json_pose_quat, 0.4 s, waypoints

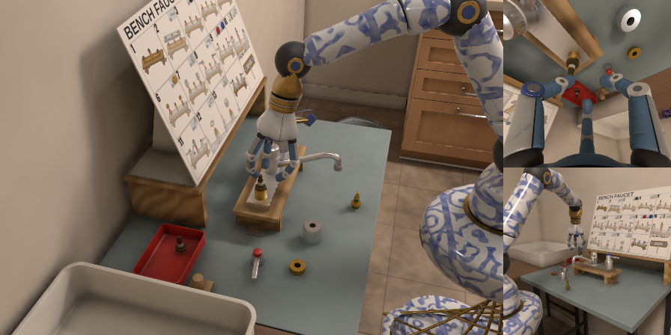R 591 75 175, 18 19 -96, -25 96 14, 44, tips 0 -30 147, 26 15 147, -26 15 146. Base. Camera 463 954 871, 14 -78 -61, -99 -17 -2
{"arm": {"position": [0.591, 0.075, 0.175], "rotation": [0.103, -0.116, 0.984, 0.085], "gripper": 0.044, "thumb": [0.000, -0.030, 0.147], "index": [0.026, 0.015, 0.147], "middle": [-0.026, 0.015, 0.146]}, "base": [0.000, 0.000, 0.000]}

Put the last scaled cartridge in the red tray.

{"arm": {"position": [0.608, 0.051, 0.148], "rotation": [0.121, 0.006, 0.985, 0.123], "thumb": [0.000, -0.031, 0.146]}}
